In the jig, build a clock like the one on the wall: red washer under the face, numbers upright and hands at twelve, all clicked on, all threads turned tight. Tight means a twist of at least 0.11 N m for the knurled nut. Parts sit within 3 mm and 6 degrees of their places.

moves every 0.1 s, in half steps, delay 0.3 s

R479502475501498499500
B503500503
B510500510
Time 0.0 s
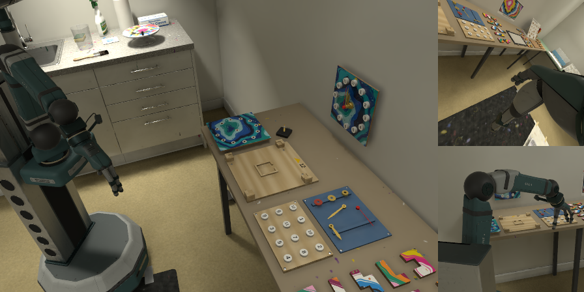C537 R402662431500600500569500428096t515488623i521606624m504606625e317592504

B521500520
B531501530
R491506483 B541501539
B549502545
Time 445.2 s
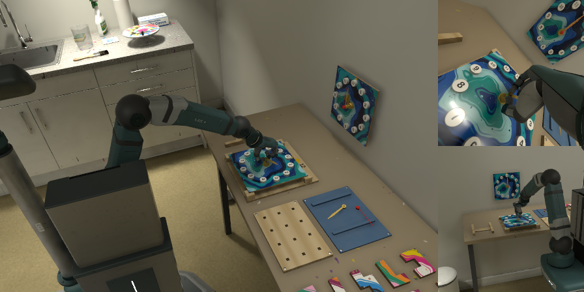C537 R527704491500600500591500542003t518533606i518558608m506543570e425612443

hold
hold
hold
Ri500499499
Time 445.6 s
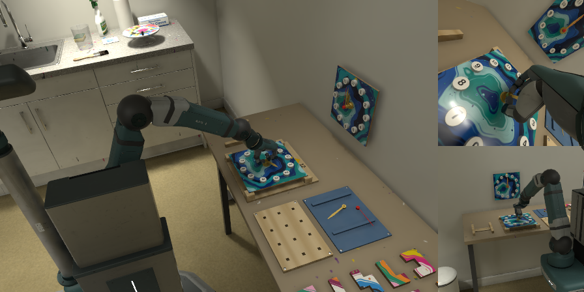C537 R527707491500600500591500541003t518533606i518558608m506543570e426612443

Ri500499500
Rt500498500i500502500
Rt500495500i500504500
Rt499489500i499513499m500500501
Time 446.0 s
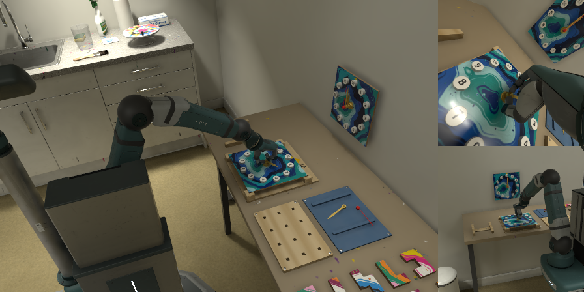C537 R527707491500600500591500542003t518533606i518558608m506543570e426612443

R496502507t498486500i498518499m500500502
R510502493501506493500i498514499m500500503
R526502478504510487500t500495500
R533500473505510486500m500500502
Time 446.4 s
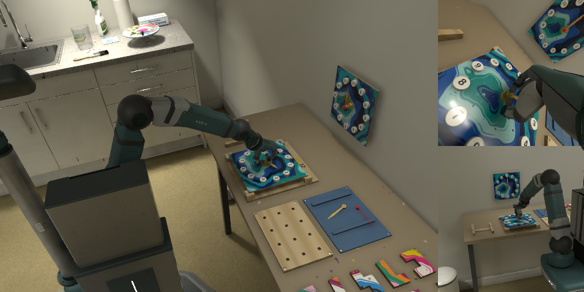C537 R527707491500600500591500542010t517528606i518562608m506544571e426612443

R535502480504510487500
R528502496
R523500511
R516500518499500499500
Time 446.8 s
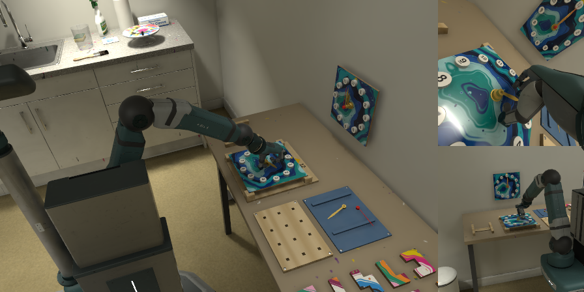C537 R533707486507600503593493537027t516518606i516576607m506543573e427612442

R513500521
R508502524499498499500
R507500525
R504500525
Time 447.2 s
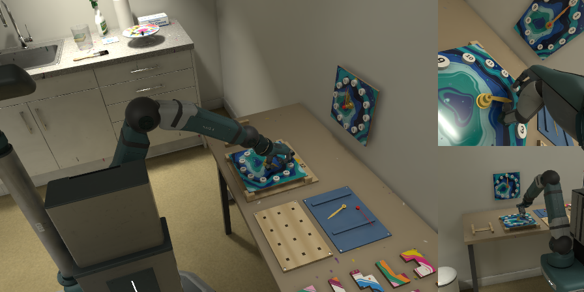C537 R540707485509599504593490535027t517518606i516576607m506543574e431614443

R501500525500498500500
R499502524
R498500523
R496500521499498499500
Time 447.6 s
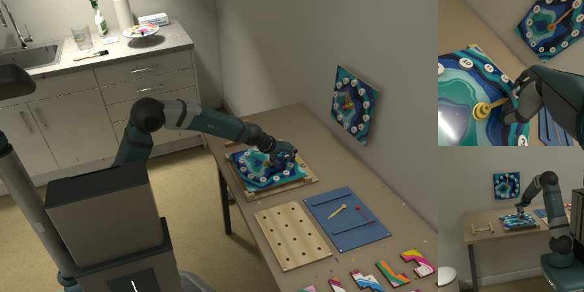C537 R543707489510599504593490536027t517518606i516576607m506543574e434616445

R496500521
R495502520
R494502519500500500500
R492500517
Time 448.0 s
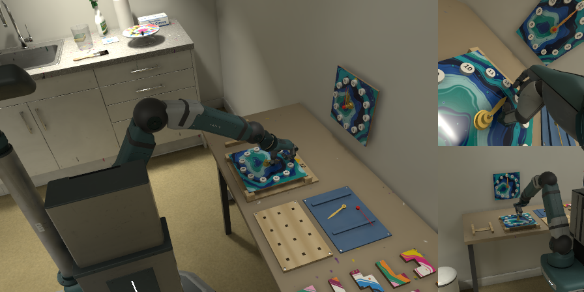C537 R544707492509600504592490538027t517518606i516576607m506543574e435616446

R492500514
R492500512499500499500
hold
R493500510
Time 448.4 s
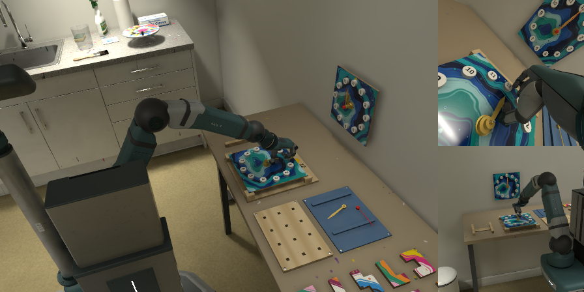C537 R544707494509600504592490538027t517518606i516576607m506543574e436617446

hold
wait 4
R492488506
R492476503
R486470503500504500500
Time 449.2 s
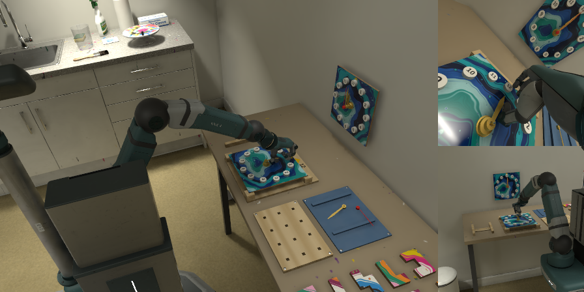C537 R544707494509599504592490539027t517518606i516576607m506543574e436617447

R478474506502504504500
R458486507503508511500
R439500506505510515500
R441506508503510514500
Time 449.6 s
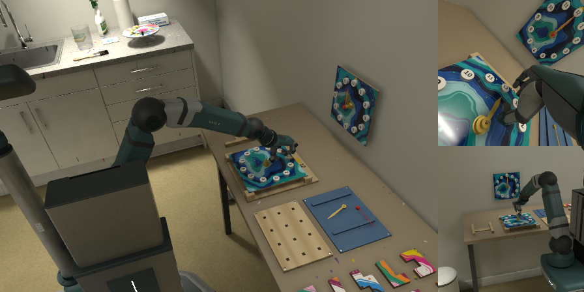C537 R544703493509599504592490538027t517518606i516576607m506543574e434616446

R452512510503508511500
R473520511
R489520512
R495514512
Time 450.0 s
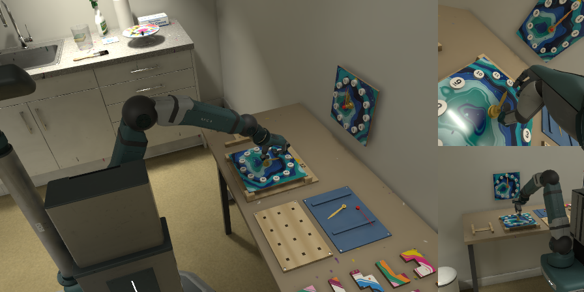C537 R534701492500600507595497532027t517518606i516576607m506543574e428613444

hold
hold
hold
R493502510t499500500
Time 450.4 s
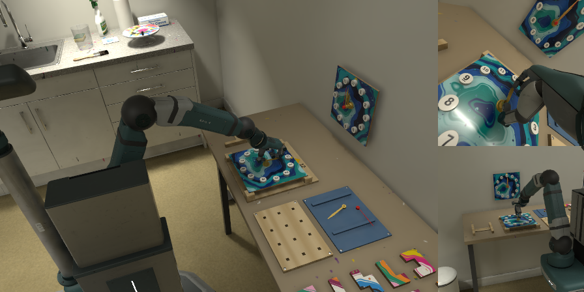C537 R532705493498600508595500530027t517518606i516576607m506543574e428613444

R493506510
R493508510
R493512510
R493516510t500499501
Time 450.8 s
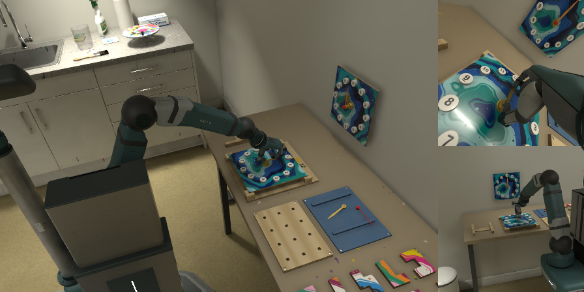C537 R532705493498600508595500530027t516518606i516576607m506543574e428613444

R493518510i500499501
R493520510
hold
hold
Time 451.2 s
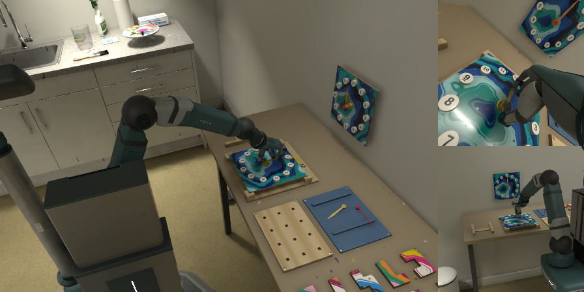C537 R532705493498600508595500530026t516518606i516576607m506543574e429613444

R492508512
R490494510
R490478507500502500500
R493466502500504500500
R510476493500506500500
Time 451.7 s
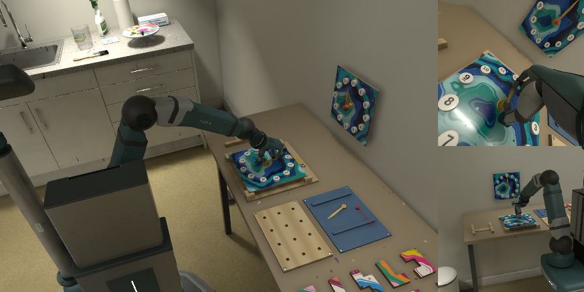C537 R532705493497600508595500530026t516518606i516576608m506543574e429613444

R529494483500510500500
R550504470501514499500
R566508455501518499500
R575510446503520500500
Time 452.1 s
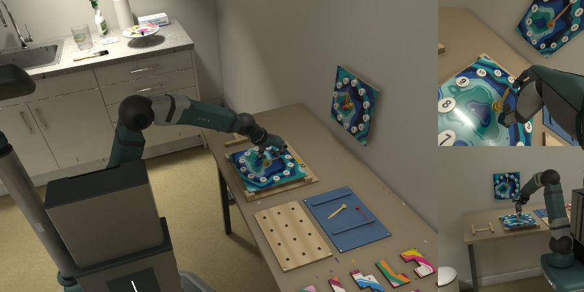C537 R533700491497600509596500528027t516517607i516575608m506543574e427612443

R577510444503520500500
R579510442503520500500
R580510441504520498500
R580510441503518497500
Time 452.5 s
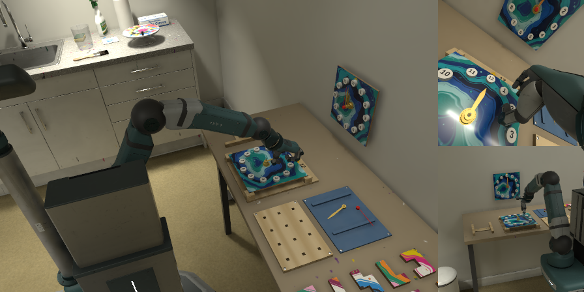C537 R547702481498599511599501516027t516517607i516575608m506543574e436616443

R580510441503516497500
R579510442501516499500
R572510444503516500500
R556508454503512497500
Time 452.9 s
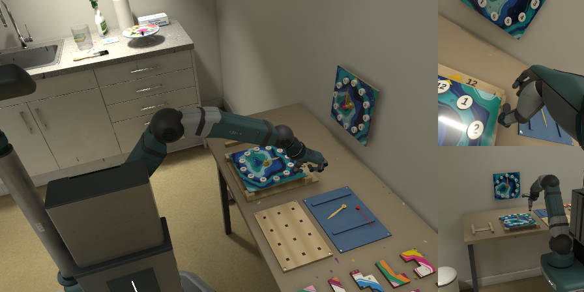C537 R565703469499599514600501502027t516517607i516575608m506543574e448624441

R537504466501508496500
R516502482
hold
R494500500500500500500
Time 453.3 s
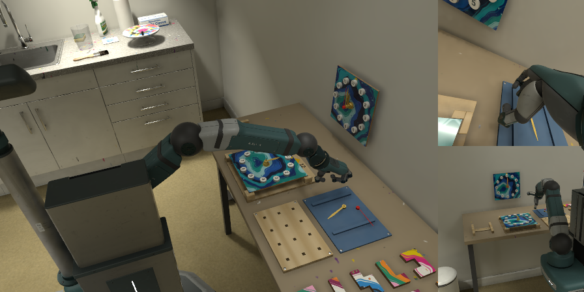C537 R582705457501599516600501491027t516517607i516575608m506543574e460634438

hold
hold
hold
hold
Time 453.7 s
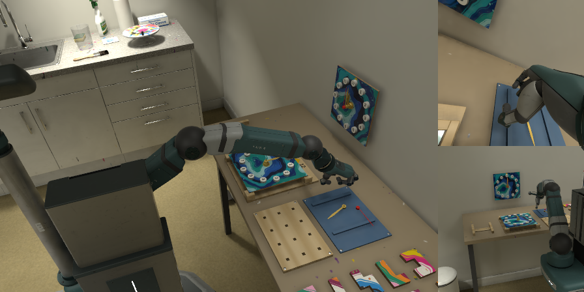C537 R584705455501599516599500489027t516517607i516575608m506543574e462636437

R496500499
R497500494
hold
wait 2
B504500494
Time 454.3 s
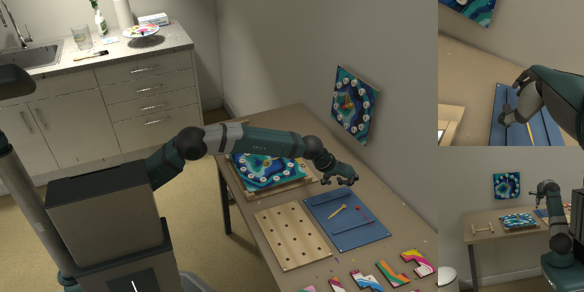C537 R585705455501599516599500489027t516517607i516575608m506543574e462637437

B514500480
R494500500 B528499461
R494500495500500500500 B538498444
B542497436
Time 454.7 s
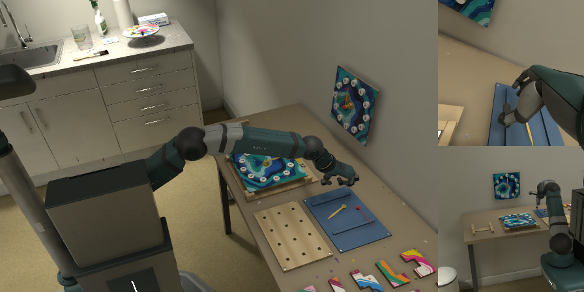C537 R585705454501599516599500489027t516517607i516575608m506543574e462637437

B540497438
R501508482 B534498448
B522499467
R489496473 B509499487
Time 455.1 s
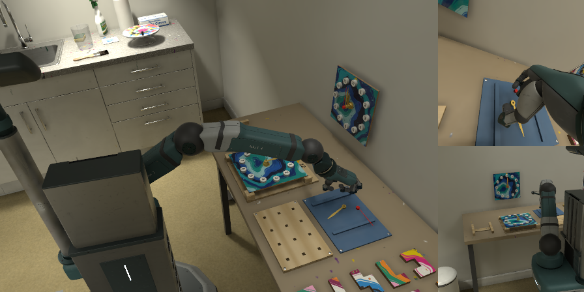C537 R584704445504599514597500475027t516517607i516575608m506543574e461637442

R489498479
R494504478
hold
hold
